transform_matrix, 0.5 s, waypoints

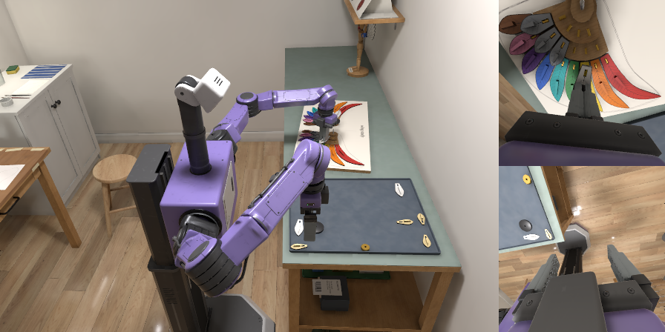R 376 -196 1152, 0 0 -100, 0 -100 0, 94. L 476 574 928, 0 -1 -100, 81 -58 0, 5. Base. Camera 331 -945 1893, -11 80 -59, 99 9 -6
right matrix: 1.000 0.002 0.001 0.376 0.002 -1.000 0.002 -0.196 0.001 -0.002 -1.000 1.152; gripper: 0.094
left matrix: 0.581 0.814 -0.004 0.476 0.814 -0.581 -0.005 0.574 -0.007 0.000 -1.000 0.928; gripper: 0.005
base: 0.000 0.000 0.000

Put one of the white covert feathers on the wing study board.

left matrix: 0.614 0.789 0.003 0.469 0.789 -0.614 -0.001 0.613 0.001 0.003 -1.000 0.895; gripper: 0.000
